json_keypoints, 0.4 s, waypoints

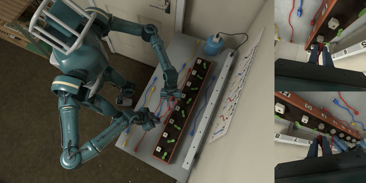R 478 -238 1019, 53 22 -82, -50 86 -9, 14. L 540 -142 973, 13 -57 -81, 99 2 15, 14. Base. Camera 555 -475 2026, -20 35 -92, 97 21 -13
{"right": {"points": [414.1, -264.6, 1117.4, 486.6, -252.6, 1020.9, 469.3, -222.9, 1017.8]}, "left": {"points": [523.4, -73.5, 1069.7, 556.6, -142.1, 975.5, 522.6, -142.8, 970.3]}, "base": [0.0, 0.0, 0.000]}

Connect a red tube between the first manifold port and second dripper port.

{"right": {"points": [414.3, -264.9, 1117.2, 483.1, -246.6, 1020.1, 473.0, -229.5, 1018.2]}, "left": {"points": [523.4, -73.1, 1070.0, 549.4, -141.7, 974.5, 529.6, -142.1, 971.5]}, "base": [1.4, 2.7, 0.008]}
